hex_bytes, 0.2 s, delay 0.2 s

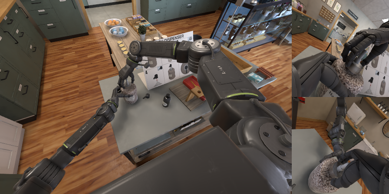R -103 477 436, 1 100 1, -80 1 -60, 47, tips 13 9 104, 20 69 106, 6 69 105, -8 34 56, -18 33 50. L -116 524 432, 77 26 58, 60 0 -80, 81, tips 13 14 101, 17 -88 104, 3 -87 106, -10 -84 103, -23 -83 88. Base. Head -25 54. Camera 1482, 0 81 59, 100 0 0

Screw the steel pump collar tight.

8047F67FE7F480C7E1B6E80E89E7DB7F47EA7F47F37EA7E78018047EC7F78017EB800800800800800800160800800800800800800800800800800800800800800800800800800800800
